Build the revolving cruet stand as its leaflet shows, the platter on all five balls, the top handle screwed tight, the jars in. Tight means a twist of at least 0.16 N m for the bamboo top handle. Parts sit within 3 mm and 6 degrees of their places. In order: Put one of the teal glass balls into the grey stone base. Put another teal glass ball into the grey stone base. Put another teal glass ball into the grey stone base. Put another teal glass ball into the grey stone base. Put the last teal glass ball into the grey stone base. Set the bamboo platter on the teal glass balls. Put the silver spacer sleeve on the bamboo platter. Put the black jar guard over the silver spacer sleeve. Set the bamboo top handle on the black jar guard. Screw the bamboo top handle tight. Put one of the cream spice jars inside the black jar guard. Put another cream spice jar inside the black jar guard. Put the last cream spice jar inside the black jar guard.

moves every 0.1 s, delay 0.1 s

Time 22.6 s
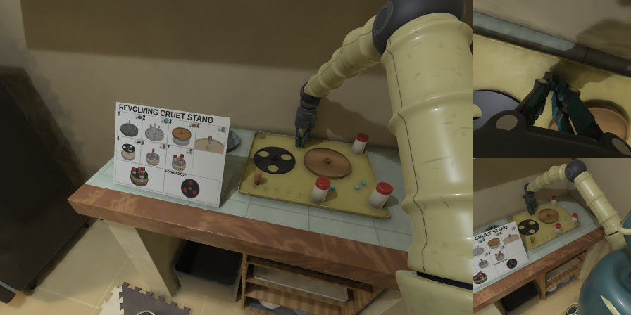C539 R568640451500600499597500474011e568511353

R453485496500498500500
R447492496500498500500
R446496497500497500500
R446497496500497500500
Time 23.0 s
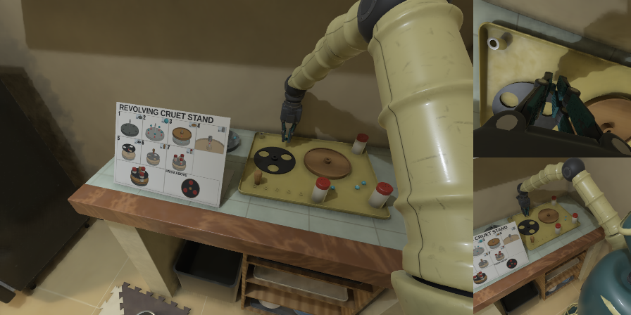C539 R548635450500600500597500478011e556507352

R445497495500498500500
R445497495499498500500
R446497496499497500500e473502499
R446498496500497500500
